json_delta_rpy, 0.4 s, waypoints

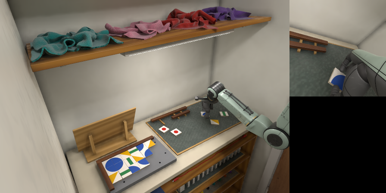R 571 18 66, -6 3 -100, 83 -56 -7, 27, tips 22 25 129, 22 88 130, 8 54 76, -14 52 67. Camera -152 783 769, 79 -38 -48, -46 -89 -6

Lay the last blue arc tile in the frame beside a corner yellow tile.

{"arm": {"position": {"x": -22.6, "y": 145.4, "z": 0.2}, "rotation": {"roll": 2.2, "pitch": 2.4, "yaw": -18.3}, "grip": 0.10, "thumb": {"thumb_x": 0.3, "thumb_y": 6.5, "thumb_z": -2.0}, "index": {"index_x": 1.0, "index_y": -8.0, "index_z": -2.0}, "middle": {"middle_x": 0.0, "middle_y": -0.8, "middle_z": 0.6}, "ring": {"ring_x": 0.0, "ring_y": 0.1, "ring_z": 0.0}}}
